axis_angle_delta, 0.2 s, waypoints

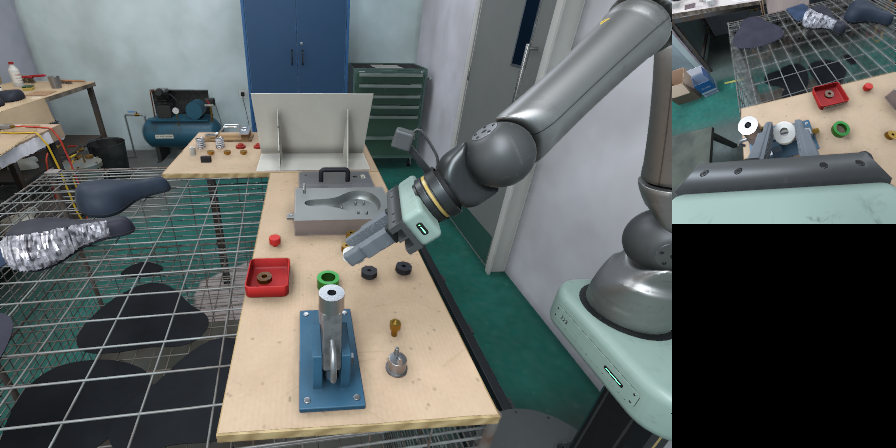R 603 68 206, 74 -13 -66, -18 -98 0, 30. Base. Camera 671 506 494, -8 -87 -49, -100 8 2

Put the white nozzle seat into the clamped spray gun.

position: 2.4 3.8 1.5; rotation: 0.00 0.00 1.00 3.0; gripper: 2.7
base: 0.0 0.0 0.0
